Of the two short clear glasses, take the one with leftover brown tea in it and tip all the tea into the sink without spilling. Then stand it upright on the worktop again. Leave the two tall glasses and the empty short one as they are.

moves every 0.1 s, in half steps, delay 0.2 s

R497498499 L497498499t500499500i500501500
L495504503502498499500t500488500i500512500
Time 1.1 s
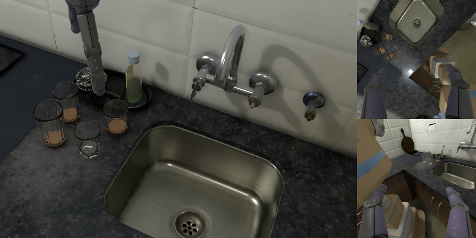C547 R502635248449534579586520547126t500426646i500574647e513628146 L471590360500600500537500407126t500575646i500426647e430529320

L494514509502496496500i500512500
L494530519506494491500t500489500i500511500e528508463
L491546533510490486500t500493500i500511500e542514452
L486564546516486481500t500494500i500511500e555524452
L485582559520482476500t500495500i500509500e560532463
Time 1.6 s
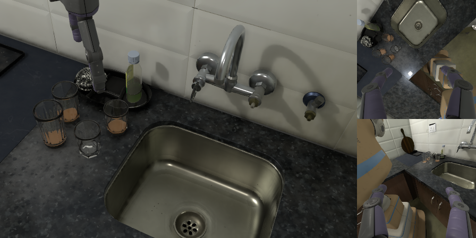C547 R502635248449534579586520547126t500426646i500574647e513628146 L471596364506600503542501409103t500560646i500441647e435531313

L483592567522480472500t500494500i500504500
L481600574524478471500t500497500i500501500
L482602573524478471500t500494501i500516500
L482604573526478470500t500499500i500501500
L481604571526478470500t500499500i500501500e532544568
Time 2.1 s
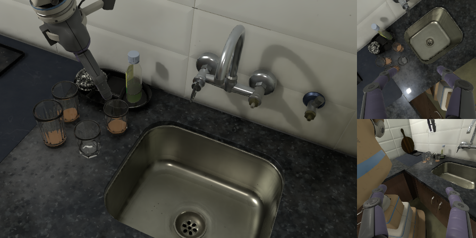C547 R502635248449534579586520547126t500426646i500574647e513628146 L468618380524595522556505417088t500553647i500449647e446537310

L481604571523478470500t500499499i500494499e532558585
L483604570523478470500
L485604566523480470500
L488598557521482474500
L490594548518484477500i500499500
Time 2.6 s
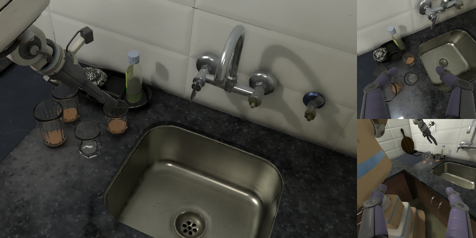C547 R502635248449534579586520547126t500426646i500574647e513628146 L465645400540579546572504431083t500550646i500451646e455551329

L497580534515488483500e516588547
L500566522510490486500
L501544509506494491500
L501528502504496495500
L500514500
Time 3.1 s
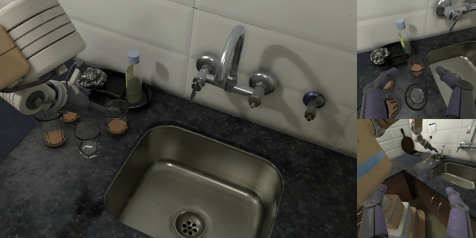C547 R502635248449534579586520547126t500426646i500574647e513628146 L464666411545565561580500440083t500550646i500450646e460576346

hold
hold
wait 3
L496494498
hold
L496496498
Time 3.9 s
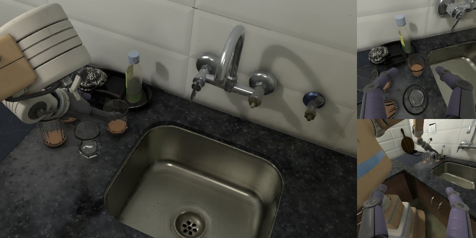C547 R502635248449534579586520547126t500426646i500574647e513628146 L464668411545564562581500441083t500550646i500450646e461578346

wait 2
L498504501
L502510506e512522492
L506522513e518540487
L511532519e513542494
L512538521e509546496
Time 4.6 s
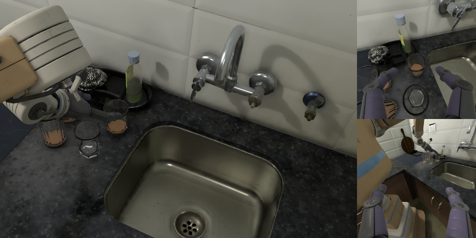C547 R502635248449534579586520547126t500426646i500574647e513628146 L464670412545564562581500441083t500550646i500450646e462582345

L510536522e513552494
L511532519e513552486
L513526518e513546486
L510522515e504536492
L507518514e503526498
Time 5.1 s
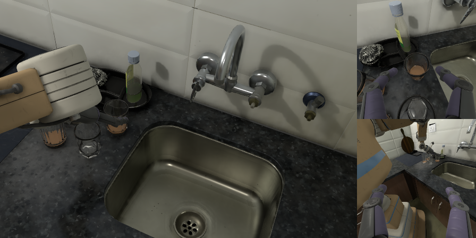C547 R502635248449534579586520547126t500426646i500574647e513628146 L468680418546564562581500441083t500550646i500450646e465595343

L505512511e504522495
L503506505e503516493
L500502500e501512494
hold
hold
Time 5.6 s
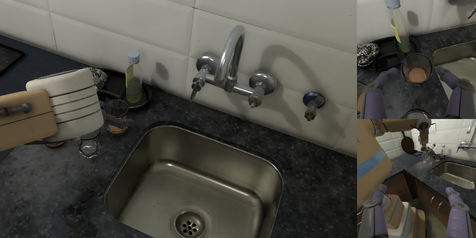C547 R502635248449534579586520547126t500426646i500574647e513628146 L470684421545564562581500441083t500550646i500450646e465600342

hold
Lt500495500i500505500
hold
Li500505500
Li500505500
Lt500499500i500505500
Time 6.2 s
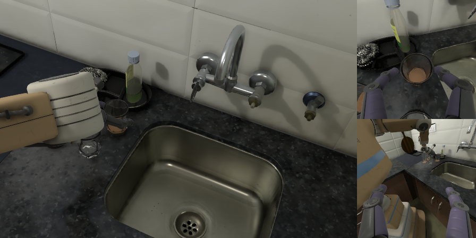C547 R502635248449534579586520547126t500426646i500574647e513628146 L470684421545564562581500441075t500546646i500454646e465600342

Lt500504500i500505500
Li500505500
Li500505500
Lt500501500i500505500
Li500505500
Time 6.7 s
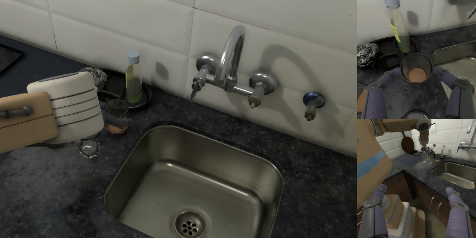C547 R502635248449534579586520547126t500426646i500574647e513628146 L470684421545564562581500441071t500548646i500460646e465600342

Li500505500
Lt500496500
Lt500488500i500513498
Lt500480498i500523494
Lt500478496i500529490
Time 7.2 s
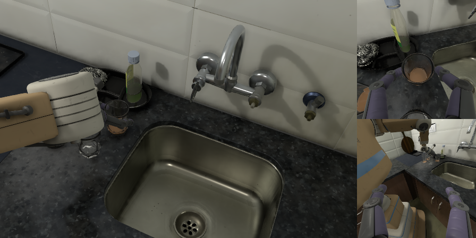C547 R502635248449534579586520547126t500426646i500574647e513628146 L470684421545564562581500441064t500547646i500466647e465600342

hold
L499492498t500475495i500533489
L499484498
L501470497
L504458495
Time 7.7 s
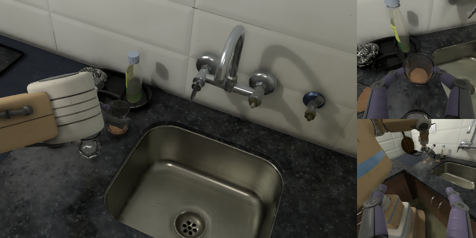C547 R502635248449534579586520547126t500426646i500574647e513628146 L470684421545564562581500441055t500541646i500470646e466600342

L504446495
L505444494
L504450495
L502464496e503474498
L499478498
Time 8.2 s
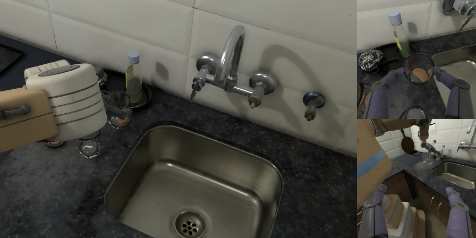C547 R502635248449534579586520547126t500426646i500574647e513628146 L471674420545564562581500441055t500541646i500470646e467594339

hold
hold
hold
L504496492497502499500
L515496483497506499500
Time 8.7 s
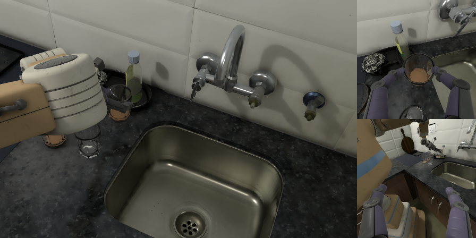C547 R502635248449534579586520547126t500426646i500574647e513628146 L472669420545564562581500441055t500541646i500470646e467590338

L528494471496510498500
L541496457496514498500
L557494441492518496500
L567494432492522496500e511486470
L575494426489524495500
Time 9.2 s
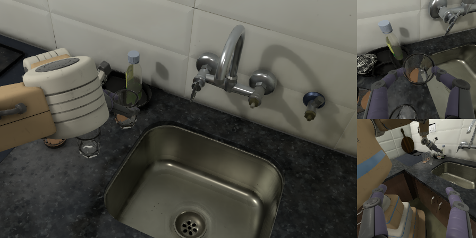C547 R502635248449534579586520547126t500426646i500574647e513628146 L479669412551566556576497435055t500541646i500470646e469589334

L579496424488524496500
L574498427485520496500
L570500432481514494500
L563504440475504493500e503486483
L553510446468494493500
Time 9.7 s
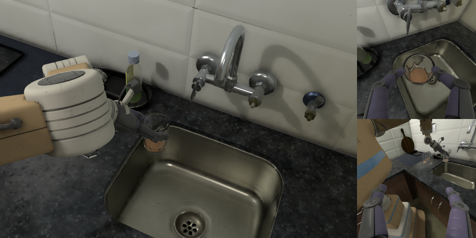C547 R502635248449534579586520547126t500426646i500574647e513628146 L497669395561568540563488423055t500541646i500470646e472587326

L544514455462482490500
L540516460457474491500
L536518468454468493500
L531516471457466494500
L526514477458464492500
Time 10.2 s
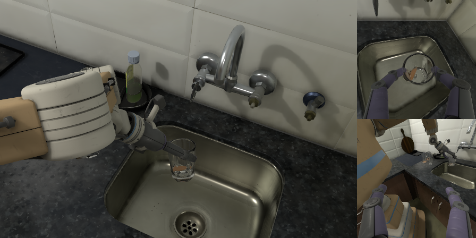C547 R502635248449534579586520547126t500426646i500574647e513628146 L513674380564573523569459440055t500541646i500470646e472584324

L521510485461464493500e498506508
L517506493464464491500e501514502
L514504495466464489500e503518501
L512504499468464488500e500514507
L508504502468464488500e500516507
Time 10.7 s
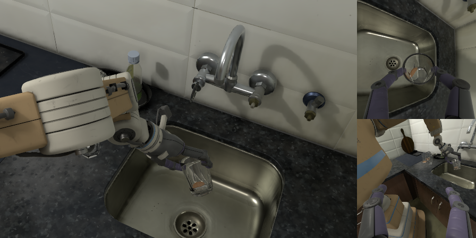C547 R502635248449534579586520547126t500426646i500574647e513628146 L520677376562576517578441479055t500541646i500470646e472584325

L507502503468464488500e502518506
L507500503469466487500e501516504
L505500504471468486500e500516507
L502500503473470485500e500516507
L499500506475472481500e498518508
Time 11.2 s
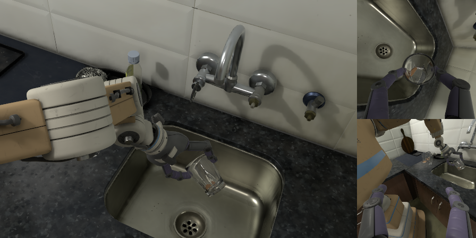C547 R502635248449534579586520547126t500426646i500574647e513628146 L523679376565574515571433522055t500541646i500470646e472588326

L495500506475474478500e497522509
L495498506475476478500e498522511
L495498506477476477500e499524506
L493496507476478475500e498526511
L493496507477480474500e498528511
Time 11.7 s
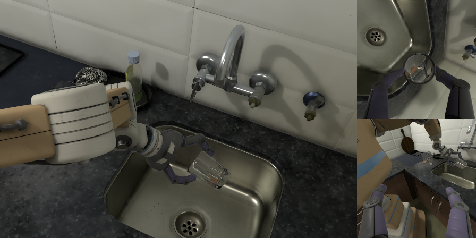C547 R502635248449534579586520547126t500426646i500574647e513628146 L523680378574565516548433557055t500541646i500470646e472593328

L490496507476480473500e494526516
L489494505477482470500e493532515
L486492505476484465500e491538518
L485494503477486463500e491546518
L485490506477488463500e487546524
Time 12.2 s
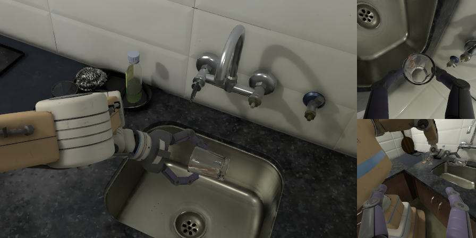C547 R502635248449534579586520547126t500426646i500574647e513628146 L522679380584552518523438575055t500541646i500470646e471599330

L483492504478490462500e484550526
R497496499 L485490506482492466500e483542524
L485492503485494474500
L489494502489496481500
L493494500494498487500
